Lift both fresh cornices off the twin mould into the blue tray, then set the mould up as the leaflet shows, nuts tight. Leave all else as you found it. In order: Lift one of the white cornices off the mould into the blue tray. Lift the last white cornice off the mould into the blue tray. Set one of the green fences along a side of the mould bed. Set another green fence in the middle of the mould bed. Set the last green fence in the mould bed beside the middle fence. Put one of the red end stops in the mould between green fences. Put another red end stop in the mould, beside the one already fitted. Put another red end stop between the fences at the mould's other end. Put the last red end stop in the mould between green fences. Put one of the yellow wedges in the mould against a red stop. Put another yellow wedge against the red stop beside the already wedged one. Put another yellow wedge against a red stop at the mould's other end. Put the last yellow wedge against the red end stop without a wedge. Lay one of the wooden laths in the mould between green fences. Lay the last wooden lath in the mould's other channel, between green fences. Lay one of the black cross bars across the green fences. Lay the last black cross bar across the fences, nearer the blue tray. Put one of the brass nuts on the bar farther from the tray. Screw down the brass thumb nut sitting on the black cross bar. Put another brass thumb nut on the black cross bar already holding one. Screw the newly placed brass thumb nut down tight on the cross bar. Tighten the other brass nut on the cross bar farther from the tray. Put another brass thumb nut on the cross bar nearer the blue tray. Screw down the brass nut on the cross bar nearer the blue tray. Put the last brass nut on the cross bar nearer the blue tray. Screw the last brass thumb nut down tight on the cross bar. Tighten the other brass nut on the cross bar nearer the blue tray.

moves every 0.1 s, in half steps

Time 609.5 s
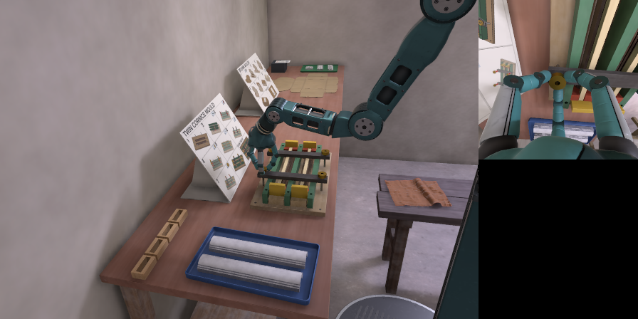C528 R510652515500600500575500434026t500477652i517510652m481511652e582596474

R500500500499586498500t500529483i467481474m534480473
R500500500500602500500t500528484m533481475
R500498500500606500500i469482476
R501498502500606500500
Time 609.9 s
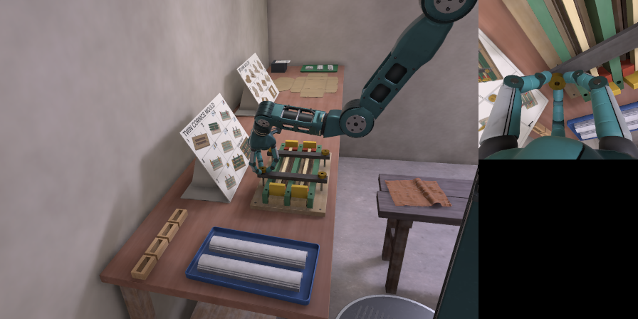C528 R509652514500600499515499401022t500479651i515509651m483510651e574592474

R500498503502604499500
R501498502502604499500
R501498502500606500500
R501498502498606501500
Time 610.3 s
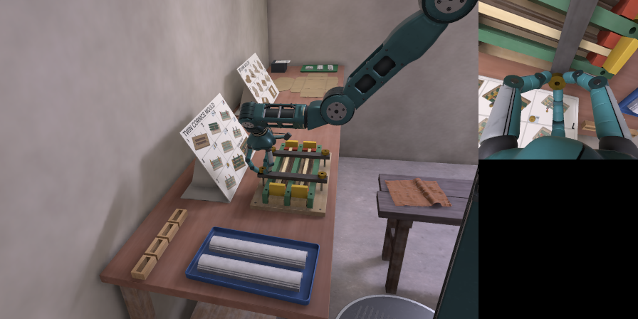C528 R509652514500600500444500417022t500479651i515509651m483510651e561582478

R503498503499598498500
R504498502499564498500
hold
hold
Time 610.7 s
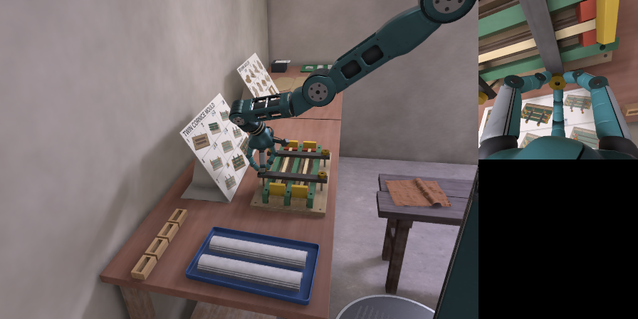C528 R509652515500600501412501452022t500480651i515509651m483510651e552572483

hold
Rt500514493i483490490m518489490
R504498502498496501500t500499500i499500500m501500500
R504498502498488501500i501500500m499500500
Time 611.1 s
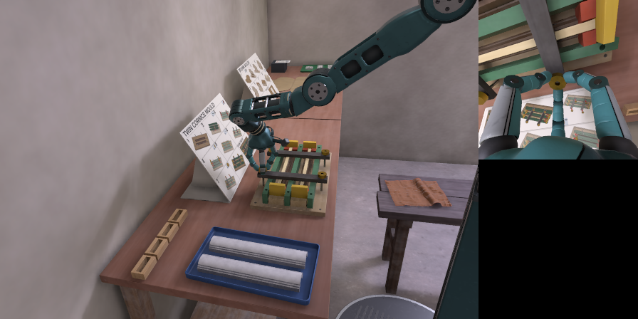C528 R509652515500600500413500451023t500479651i516509651m483510652e552572483

R503500500500476500500t500498500i501500500m499501500
R503502500500446500500t500498500i501500499m499500499
R502502499498414501500t500497500i501500499m499501499
R502502499498396501500t500499500i501500499
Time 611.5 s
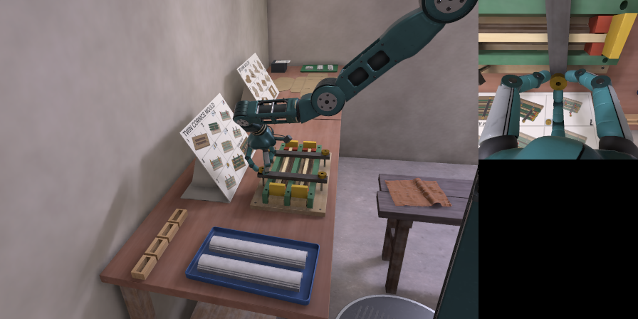C528 R509652515500600500435500424029t500476651i519511651m480511651e559580479

R500500500500394500500
R500500500500394500500t500499500i502501500m498501500
R502500499500394500500t500499500
R503500500501394502500i503501501
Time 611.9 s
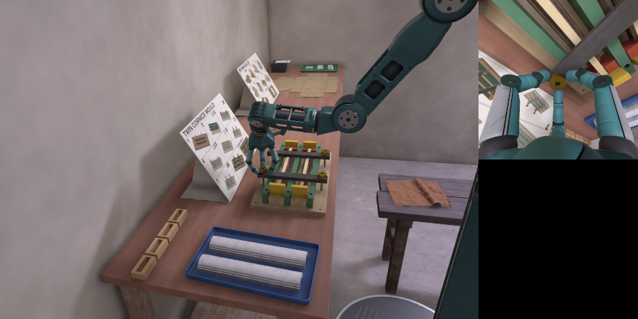C528 R509652515501600499505499400032t500475651i520512651m479512651e572591475

R501500502501394502500t500498501i503502501m498501501
R500500500498394501500t500498501
R501500502500402500500t500498501i502501501m498501501
R500500503501436502500
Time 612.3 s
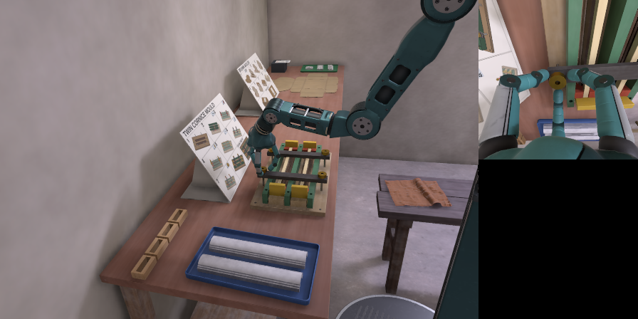C528 R510652515501600499571499430036t500473652i523513652m477513652e581596474

hold
Rt500499500
hold
Rt500503500i497499500m502499500
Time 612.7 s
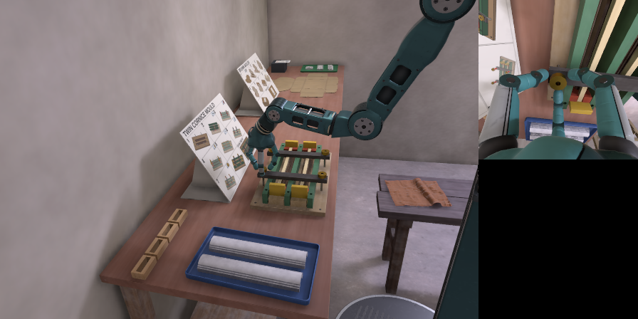C528 R509652515500600500579500438038t500473652i524514653m476514652e582596475

Rt500509500i493496500m507496500
R502500499500502500500t500504500i498499500m503499500
R502500499500504500500t500508497i489493495m511494496
R502500499500508500500t500517491i477487486m522487487
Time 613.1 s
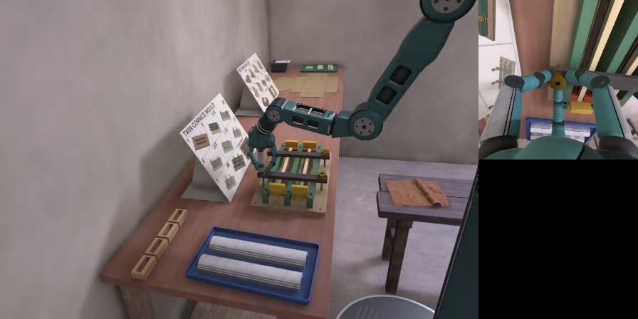C528 R509652515500600500578500437027t500478652i519511652m481511652e582596474

R500500500500516500500t500521489i474485483m525485484
R500498500500530500500i476486485m523487485
R500498500500558500500
R500498500500586500500
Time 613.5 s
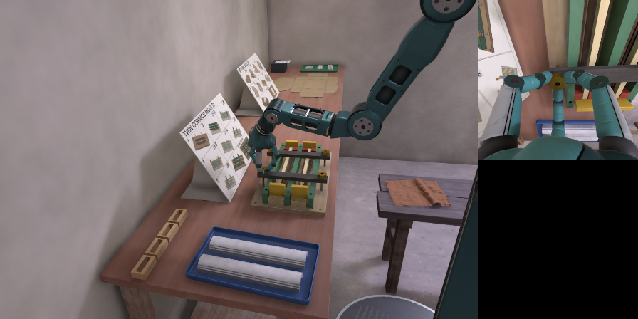C528 R510652515500600500567500425022t500480651i516509651m483510651e581595474

R499498498500602500500
R500498500500606500500t500520490i476486484m524486484
R500498500500604500500t500523488i472484481m527484481
R500498500502604499500t500525485i470482477m531482477
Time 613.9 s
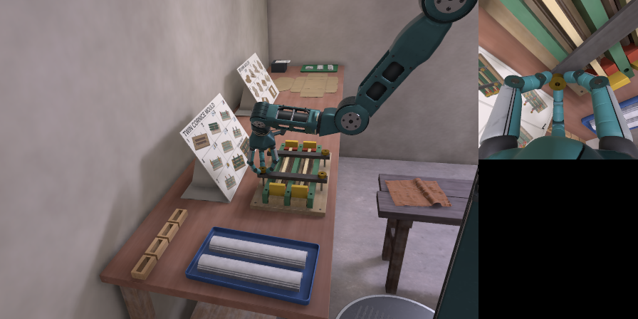C528 R510652515500600500493500400022t500480651i516509651m483510651e571590475

R500498500499604498500t500526485i468481476m532481476
R500498500500606500500
R500498500500606500500m532481475
R501496502500598500500t500523487i472483480m529482479
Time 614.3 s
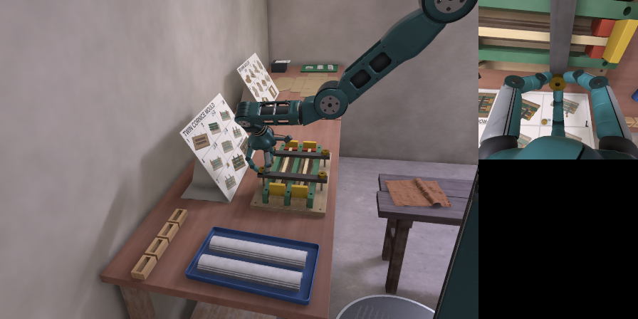C528 R509652515500600500433500425022t500481651i516509651m483510651e557578480

R501496502499564498500t500526485i469482476m532481475
Rt500523487i471483479m529482478
R501496502500504500500t500525485i468482476m532481475
Rt500521489i474485482m527484482
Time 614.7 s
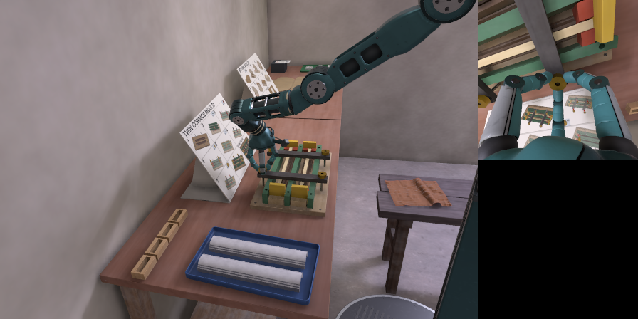C528 R509652515500600500411500455022t500481651i516509651m483510651e551570484

Rt500520489i474485483m526484482
Rt500517492i479488487m522487486
R501498502500498500500t500506497i492495496m508495496
R501498502500494500500t500499500i500500499m499500500
